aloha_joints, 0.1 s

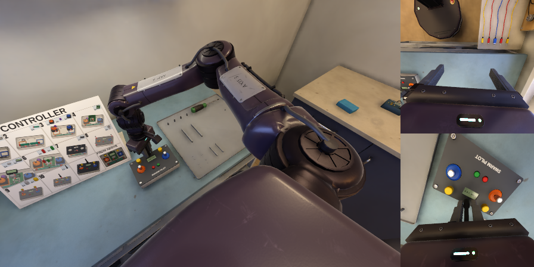R joints 91 30 -110 84 -70 3 122, 522 -155 62, 0 1 -100, -39 92 0, 19. L joints 150 68 -139 136 -82 19 137, 337 279 232, 0 0 -100, 24 97 0, 110. Torso joints 764. Base. Head -46 52. Camera 108 -53 648, 43 -45 -78, -72 -70 0
[2.613, 1.180, -2.424, 2.382, -1.424, 0.337, 2.393, 1.00, 1.588, 0.526, -1.927, 1.473, -1.219, 0.048, 2.126, 0.18, 0.764, 0.000, 0.000, 0.000, -0.800, 0.900]

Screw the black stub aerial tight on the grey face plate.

[2.614, 1.181, -2.425, 2.381, -1.425, 0.337, 2.392, 1.00, 1.647, 0.507, -2.016, 1.487, -1.165, 0.102, 1.680, 0.18, 0.764, 0.000, 0.000, 0.000, -0.800, 0.900]
